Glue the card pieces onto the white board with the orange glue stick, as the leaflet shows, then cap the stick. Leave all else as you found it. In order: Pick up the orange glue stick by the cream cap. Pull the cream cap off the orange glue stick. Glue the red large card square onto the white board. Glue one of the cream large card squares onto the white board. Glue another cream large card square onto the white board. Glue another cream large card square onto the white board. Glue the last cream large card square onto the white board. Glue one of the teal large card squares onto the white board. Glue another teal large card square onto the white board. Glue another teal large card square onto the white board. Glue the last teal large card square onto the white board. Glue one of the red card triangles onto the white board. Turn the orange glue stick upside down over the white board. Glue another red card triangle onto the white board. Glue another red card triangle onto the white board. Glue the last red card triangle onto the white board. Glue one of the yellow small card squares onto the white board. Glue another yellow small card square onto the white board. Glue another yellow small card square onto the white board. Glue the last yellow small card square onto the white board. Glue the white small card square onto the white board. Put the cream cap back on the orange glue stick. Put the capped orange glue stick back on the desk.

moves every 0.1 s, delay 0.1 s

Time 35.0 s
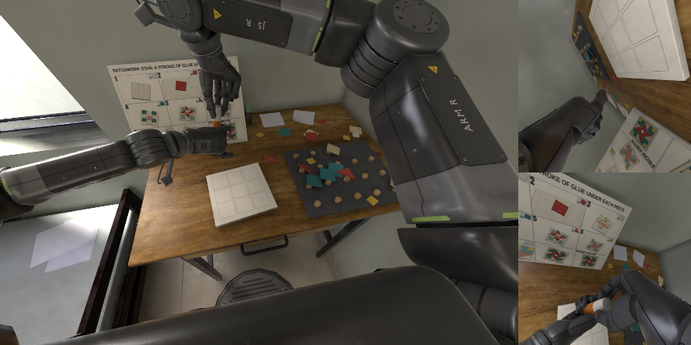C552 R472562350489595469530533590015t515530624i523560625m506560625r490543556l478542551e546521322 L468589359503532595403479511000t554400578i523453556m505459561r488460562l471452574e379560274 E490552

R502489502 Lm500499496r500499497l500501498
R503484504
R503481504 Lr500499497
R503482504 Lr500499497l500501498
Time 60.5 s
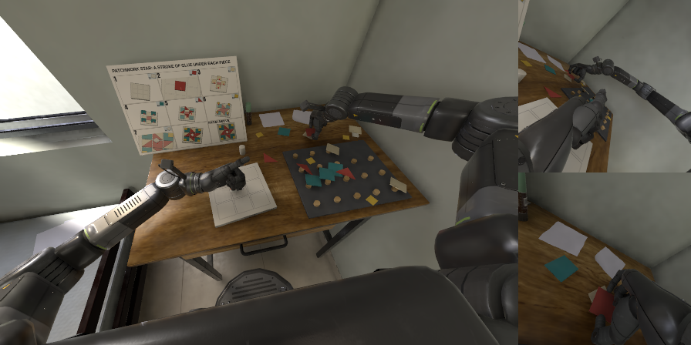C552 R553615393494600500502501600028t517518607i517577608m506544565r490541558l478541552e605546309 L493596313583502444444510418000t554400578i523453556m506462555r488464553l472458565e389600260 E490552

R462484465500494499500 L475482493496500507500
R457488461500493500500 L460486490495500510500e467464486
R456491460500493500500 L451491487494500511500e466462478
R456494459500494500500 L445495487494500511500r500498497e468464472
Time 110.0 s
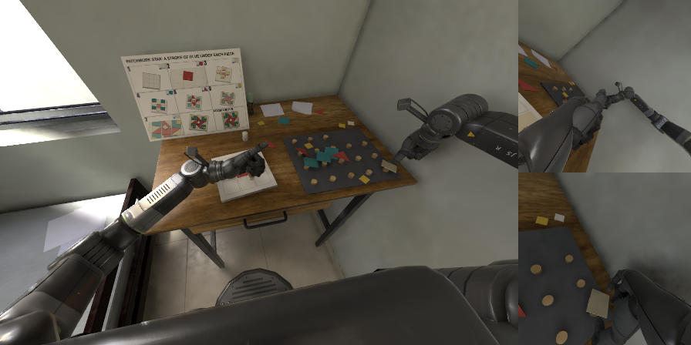C552 R615610351476596487571526565035t515513610i515581611m506544574r490540566l479539560e633550265 L507593324583496444445515418000t554400578i523453556m506463555r489465550l472461563e404606271 E490552

R498498500
L498499500
hold
R498498499
hold
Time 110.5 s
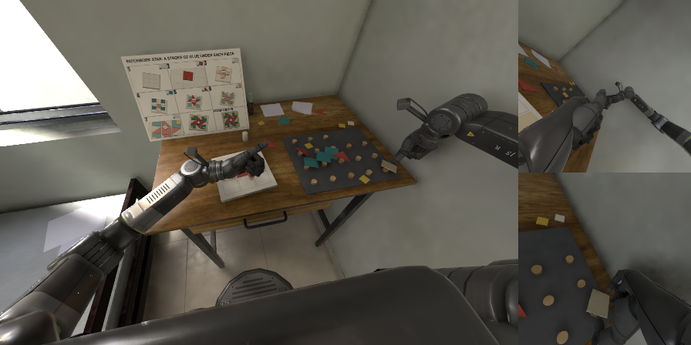C552 R615610351476596487571526565035t515513610i515581611m506544574r490540566l479539560e633550265 L506593324583496444445514418000t554400578i523453556m506463555r489465550l472461563e404606271 E490552

hold
R503510500
R507520500500501499500
R506517500 L499499499
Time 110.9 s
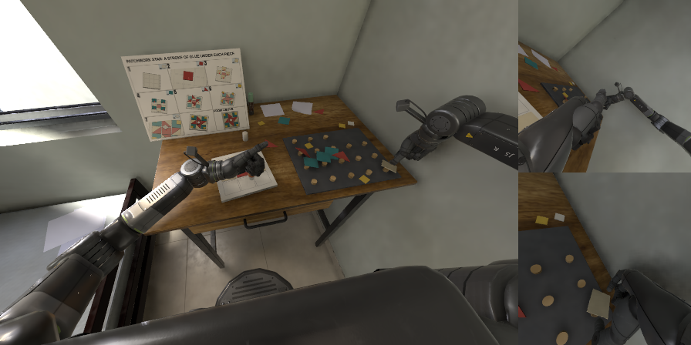C552 R616613351476596487571526565035t515513610i515581611m506544574r490540566l479539560e633550265 L506593324583496444445515418000t554400578i523453556m506463555r489465550l472461563e404606271 E490552

hold
hold
hold
R497504498
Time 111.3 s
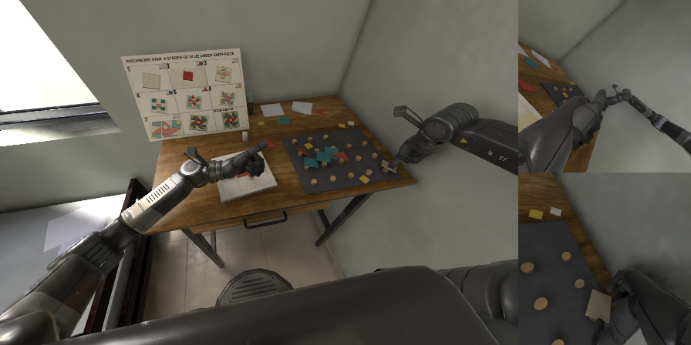C552 R617615351476596488572526565035t515513610i515581611m506544574r490540566l479539560e633551265 L506593324583496444445515418000t554400578i523453556m506463555r489465550l472461563e404606271 E490552

R496510498
R497510498
R498506499
L499504498
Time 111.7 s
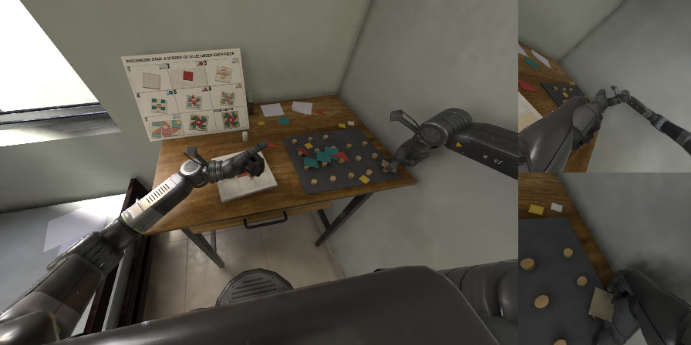C552 R616619351476596488572526565035t515513610i515581611m506544574r490540566l479539560e633551266 L506593324583496444445514418000t554400578i523453556m506463555r489465550l472461563e404606271 E490552

R498500499t501503497i501497496 L499508497501500499500
R498500499t501505496i501495496 L499508498
R498501498 L499505499
Rt500505498i499500500 L495502498
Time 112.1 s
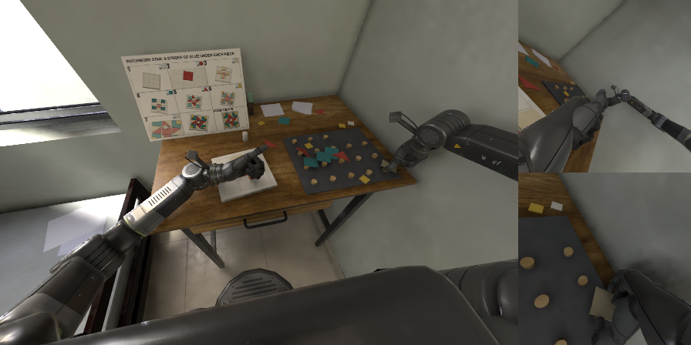C552 R616620351477596488572526565030t516517607i516579608m506544574r490540566l479539560e633551266 L506596324583496444445516418000t554400578i523453556m506463555r489465550l472461563e405608270 E490552

Rt500501500i500499500 L492500497
Rt500503500i501496499m500500498r500500498l500500498 L489500496
R499498499i501494499m500500497r500500497l501500497 L489500496
R499495499i501494498m500500497 L489500496
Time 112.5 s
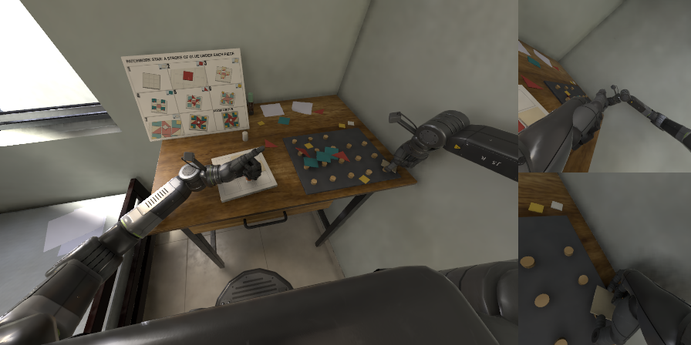C552 R616620350477596488572526565029t516518607i516579608m506544572r490540564l479539558e633551266 L503596322583496444445516418000t554400578i523453556m506463555r489465550l472461563e403608268 E490552

R498491499m500500497r500500497l501501497 L489500496
R498485500t500503499m500500497r500500497 L489500496
R499482500t500504499m500500497l500500498 L490500496
R499486500m500500497r500500497l500500498 L493500498
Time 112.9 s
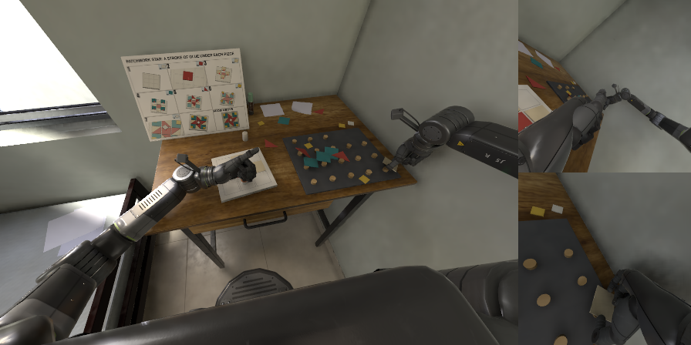C552 R616615351476596488572526565028t516518607i516577607m506544569r490540561l479540555e633551265 L499596321583496444445516418000t554400578i523453556m506463555r489465550l472461563e400607266 E490552

Rm500500497l500500498
hold
Rm500501498r500501499l500501499
hold
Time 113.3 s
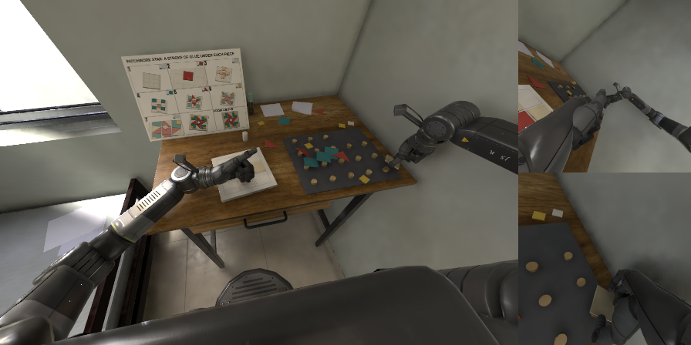C552 R616614351476596488572526565028t516518607i516577607m506544566r490540559l479540553e633551265 L499596321583496444445516418000t554400578i523453556m506463555r489465550l472461563e400607266 E490552

R492496499500497500500 L498496499
R479491497502493499500r500501499l500501499 L497491499
R464488495504489499500 L491485499498500502500
R451489494505486499500 L480483499496500507500e475476502
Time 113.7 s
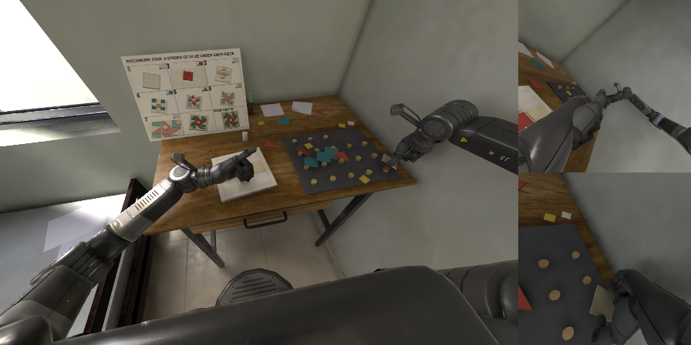C552 R608611350478597488566523571028t516518607i516577607m506545565r490541558l478541552e633550264 L498593321583496444445514418000t554400578i523453556m506463555r489465550l472461563e398606265 E490552

R443492493505485499500 L466485498495500511500e464467499
R440493493505486499500 L453491498494500513500e461464492
R440495493504487499500 L445496499494500513500
R441496493504487499500 L442498498494500513500
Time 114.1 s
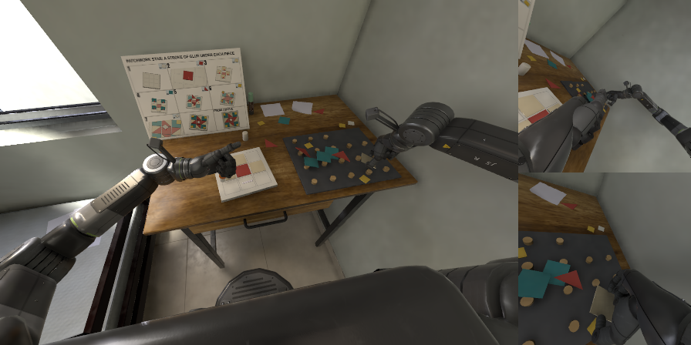C552 R586609347482598491551517584028t516518607i516577607m506545565r490542557l478542552e632550269 L481589320583505444444498417000t554400578i523453556m506463555r489465550l472461563e384592263 E490552

R440498493503488499500e490494529 L442499498495501513500e483482490
R440498493503488499500 L443500498495501512500e477471484
R441497493503489499500 L446500498495500510500
R441499492503489499500 L453498499497500507500
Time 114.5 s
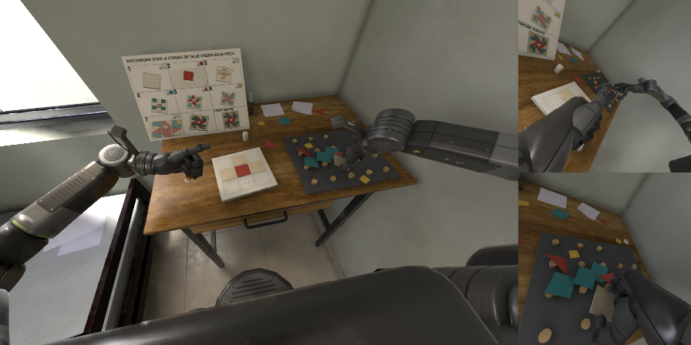C552 R565608345485599493538513592028t516518607i516577607m506545565r490542557l478542552e629549279 L461590320581514444446484418000t554400578i523453556m506463555r489465550l472461563e377585257 E490552

R441500492503489499500 L468499498498501504500
R441501493503488499500 L485499499
R442501493503488499500 L497499499
R442501493503488499500e460498543
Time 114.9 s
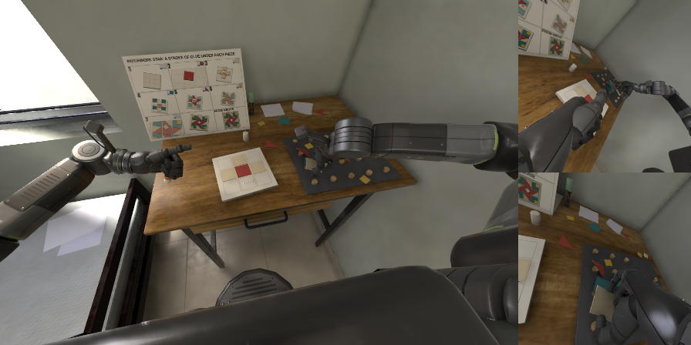C552 R542609342488599495524508597028t516518607i516577607m506545565r490542557l478542552e619547296 L450590319580517443446479418000t554400578i523453556m506463555r489465550l472461563e373579253 E490552

R441502492503488499500e455497542
R442503493503488499500e453498538 L500499499
R441504492503486498500 Le500499500
R442505492503484498500
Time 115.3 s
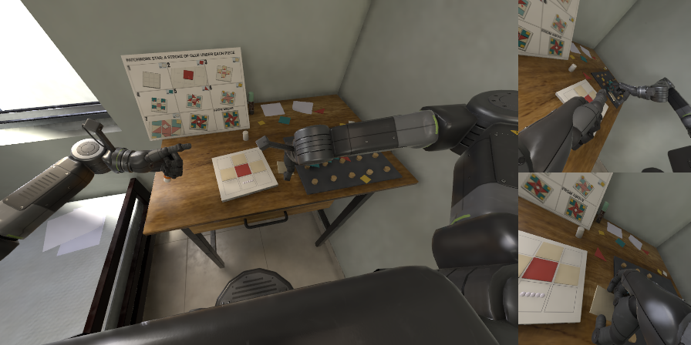C552 R518609340491600497507504600028t516518607i516577607m506545565r490542557l478542552e602546313 L450589319580517443446480418000t554400578i523453556m506463555r489465550l472461563e373578253 E490552

R448508493503484498500
R458512494503487498500
R473511496502491499500
R488505497
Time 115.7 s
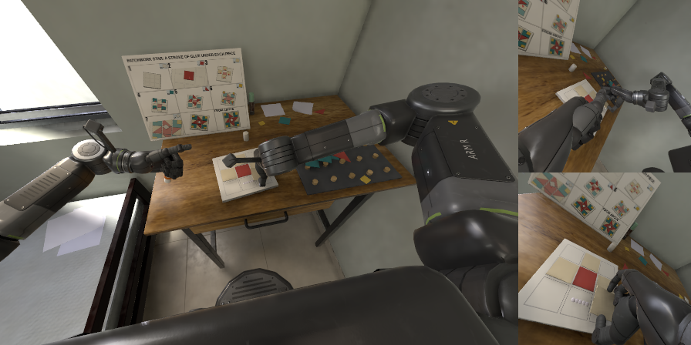C552 R499614337495600499487500599028t516518607i516577607m506545565r490542557l478542552e583548323 L451590319580516443446480418000t554400578i523453556m506463555r489465550l472461563e373579253 E490552

hold
hold
hold
hold
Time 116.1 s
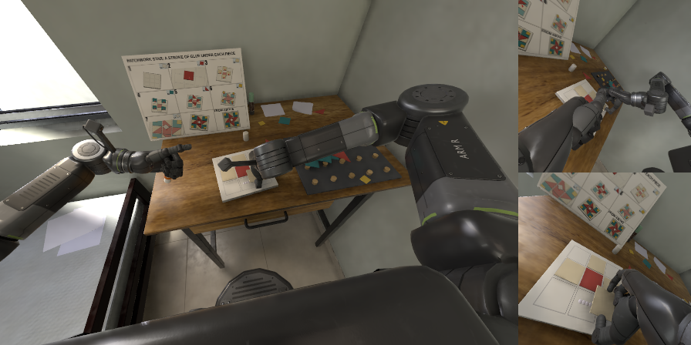C552 R497615337495600499485500599028t516518607i516577607m506545565r490542557l478542552e580549324 L450590319580517443446480418000t554400578i523453556m506463555r489465550l472461563e373579253 E490552

hold
R502499500 L502499499
R503500499 L503499499
hold
hold
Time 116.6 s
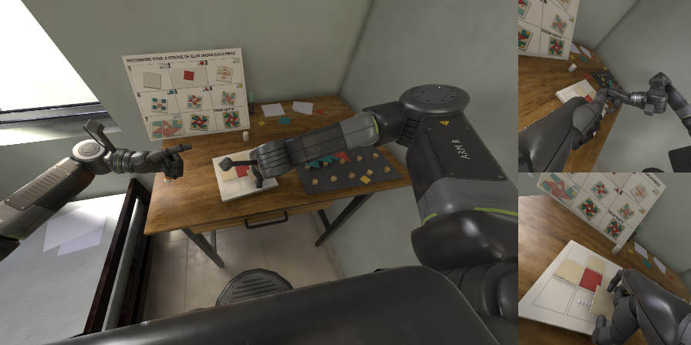C552 R497615337495600499485500599028t516518607i516577607m506545565r490542557l478542552e581549324 L451590319580517443446480418000t554400578i523453556m506463555r489465550l472461563e373579253 E490552

hold
R491501494501498493500
R483503489502497488500
R481505487502498490500
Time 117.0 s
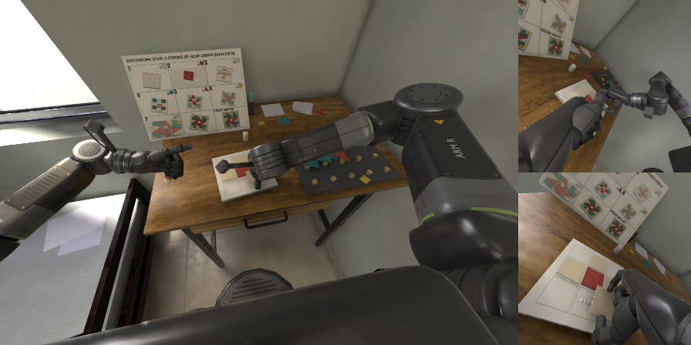C552 R495616336500600500483500599028t516518607i516577607m506545565r490542557l478542552e578549325 L451590319580517443446480418000t554400578i523453556m506463555r489465550l472461563e372579253 E490552

R486506490
R494507494500500499500
R500506497
R502503499
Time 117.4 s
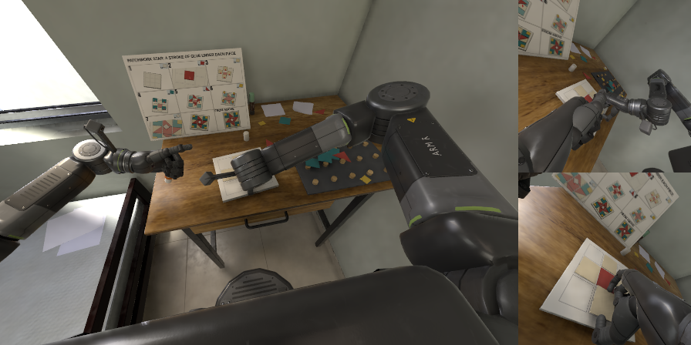C552 R491619333507600501482500598028t516518607i516577607m506545565r490542557l478542552e567549327 L451590319580516443446480418000t554400578i523453556m506463555r489465550l472461563e373579253 E490552

Rt501503499i500497500
R500498499t500501500i500499500
R500497499t500499500i500501500
R501496499i500501501
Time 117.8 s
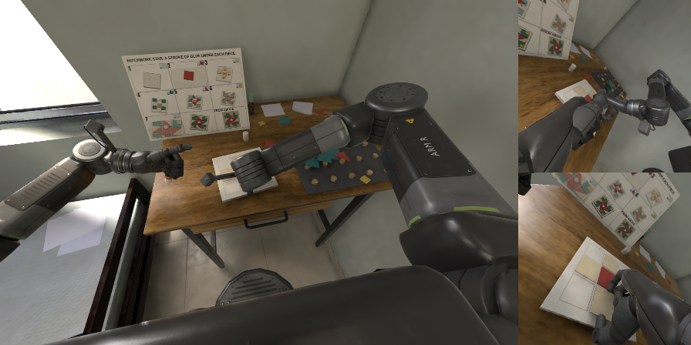C552 R491619333507600501482500598029t516518607i516578607m506545565r490542557l478542552e566550327 L451590319580517443446480418000t554400578i523453556m506463555r489465550l472461563e373579253 E490552

R501496499t500501500i500499500m500499509r500499509l501497508
R502497500t500504499i500496499m500499508r500499507l501498506
R503498501t500505499i500495499m500499503r499500503l500499502
Rt501504500m500500503r500500502l500500502
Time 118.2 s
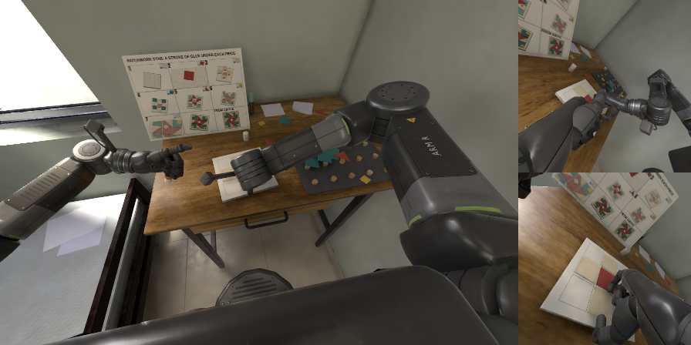C552 R491618333507600501482500598024t516520606i516575607m506544572r490541564l479539558e567549327 L451590319580517443446480418000t554400578i523453556m506463555r489465550l472461563e373579253 E490552

R502500500t501508500i501493501
R501503499t501504501i500500501
R501505499t500499500i500498500m500500499r499500500l501500500
R501504499t499495500i500498500m500500501r500500501l500500501
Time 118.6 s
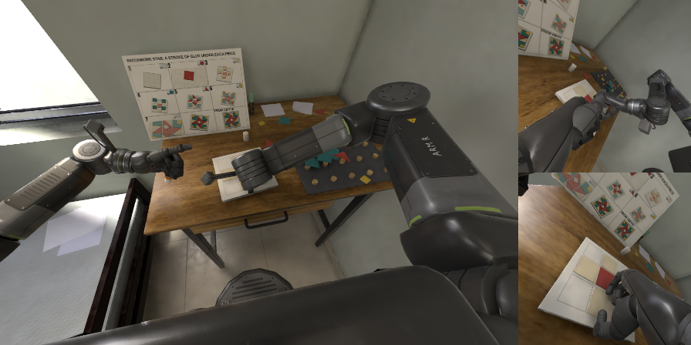C552 R491619333507600501482500598017t517525607i517572607m506544574r490540565l479539559e567550327 L451590319580517443446480418000t554400578i523453556m506463555r489465550l472461563e373579253 E490552

Rt500501499i500495500m500500501
Rm500500501
Rt501504500i501496501
Rt500503501i500497501
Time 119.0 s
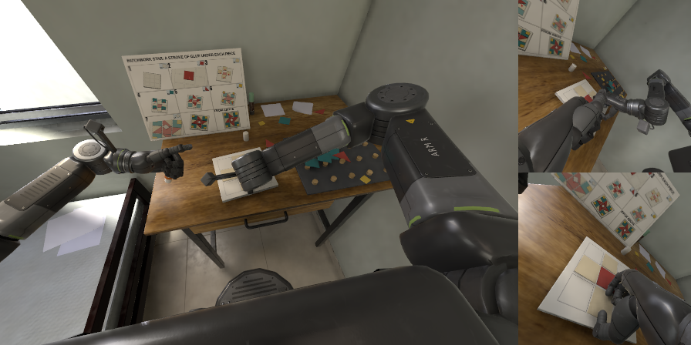C552 R491619333506600501482500598015t517526606i517567607m506544574r490540566l479539560e567550327 L451590319580517443446480418000t554400578i523453556m506463555r489465550l472461563e373579253 E490552

Rt500503501
Rt500501500i499500501
R501496498i500498500m500500499r500500499l500500499
R501488499t501502499i501496499m500500497r500500497l501500497
R504481505500501500500i501495499
